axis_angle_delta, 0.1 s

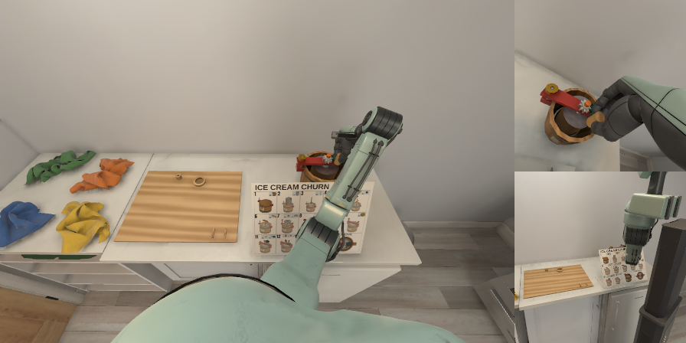R 454 -553 271, 0 -2 -100, 81 -58 1, 19, tips 19 37 148, 31 73 150, 8 75 151, -13 52 67. Base. Head -25 49. Camera 101 -34 791, 60 -28 -75, -43 -90 0

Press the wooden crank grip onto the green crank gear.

position: 0.0 0.2 0.6; rotation: 0.84 0.54 -0.02 0.1; gripper: 2.1; thumb: 0.0 -0.3 -0.1; index: -0.1 0.2 -0.1; middle: 0.0 0.1 -0.1; ring: 0.0 0.0 0.0
base: 0.0 0.0 0.0
head: 0.1 0.0
